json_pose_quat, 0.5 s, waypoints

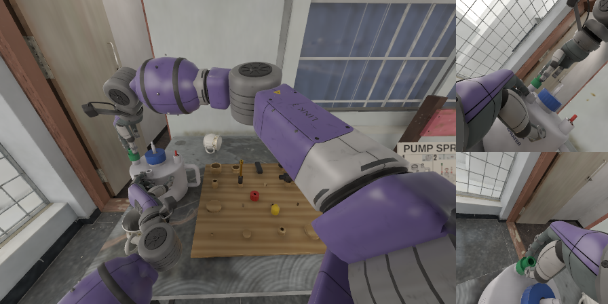R 713 -186 192, -1 1 -100, 100 -6 -1, 14, tips 12 32 123, 23 61 125, 6 60 123, -10 40 61. L 594 -201 132, 61 -78 -13, -79 -58 -20, 42, tips 15 -8 125, 15 -86 125, 6 -44 74, -10 -40 66. Base. Head -48 31. Camera 181 -67 443, 58 -64 -51, -74 -67 0
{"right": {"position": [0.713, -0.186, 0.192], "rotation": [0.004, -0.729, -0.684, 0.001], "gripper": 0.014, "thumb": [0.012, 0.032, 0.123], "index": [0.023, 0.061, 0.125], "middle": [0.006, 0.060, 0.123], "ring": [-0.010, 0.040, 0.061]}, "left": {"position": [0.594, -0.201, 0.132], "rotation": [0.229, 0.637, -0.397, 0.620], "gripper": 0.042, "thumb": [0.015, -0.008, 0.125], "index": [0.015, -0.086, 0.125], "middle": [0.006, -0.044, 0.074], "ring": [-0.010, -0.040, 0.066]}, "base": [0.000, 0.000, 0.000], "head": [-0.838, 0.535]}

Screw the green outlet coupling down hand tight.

{"right": {"position": [0.715, -0.186, 0.192], "rotation": [0.002, -0.965, -0.261, 0.002], "gripper": 0.000, "thumb": [0.018, 0.047, 0.119], "index": [0.022, 0.054, 0.123], "middle": [0.006, 0.057, 0.122], "ring": [-0.010, 0.042, 0.057]}, "left": {"position": [0.594, -0.201, 0.129], "rotation": [0.233, 0.640, -0.395, 0.616], "gripper": 0.040, "index": [0.013, -0.081, 0.125]}, "head": [-0.836, 0.535]}
